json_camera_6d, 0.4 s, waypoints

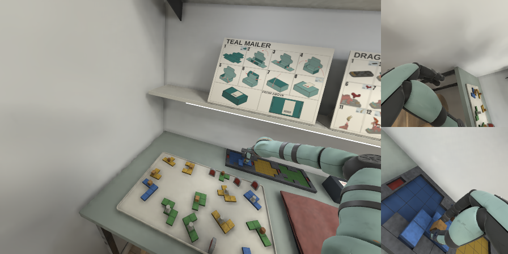R 321 194 736, -16 85 49, 31 -43 85, 5, tips 13 26 104, 13 50 105, 6 37 53. L -326 428 3, 61 -45 65, 71 -5 -71, 81, tips 13 10 103, 18 -89 104, 3 -90 105. Base. Head -33 18. Camera 526, 12 -87 -49
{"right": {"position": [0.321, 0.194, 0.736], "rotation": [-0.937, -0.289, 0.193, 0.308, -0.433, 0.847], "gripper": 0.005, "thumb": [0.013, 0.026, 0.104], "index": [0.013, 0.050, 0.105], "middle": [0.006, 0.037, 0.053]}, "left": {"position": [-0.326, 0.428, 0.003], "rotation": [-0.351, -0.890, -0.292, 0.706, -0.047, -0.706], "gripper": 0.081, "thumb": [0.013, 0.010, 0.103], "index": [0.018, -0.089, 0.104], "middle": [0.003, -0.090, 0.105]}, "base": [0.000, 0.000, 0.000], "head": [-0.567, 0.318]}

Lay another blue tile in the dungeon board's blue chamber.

{"right": {"position": [0.320, 0.197, 0.737], "rotation": [-0.940, -0.277, 0.201, 0.306, -0.416, 0.856], "gripper": 0.000, "thumb": [0.015, 0.038, 0.101], "index": [0.015, 0.038, 0.101], "middle": [0.006, 0.037, 0.053]}, "left": {"position": [-0.326, 0.428, 0.003], "rotation": [-0.352, -0.889, -0.292, 0.706, -0.047, -0.707], "gripper": 0.081, "thumb": [0.013, 0.010, 0.103], "index": [0.018, -0.089, 0.104], "middle": [0.003, -0.090, 0.105]}, "base": [0.000, 0.000, 0.000], "head": [-0.567, 0.318]}
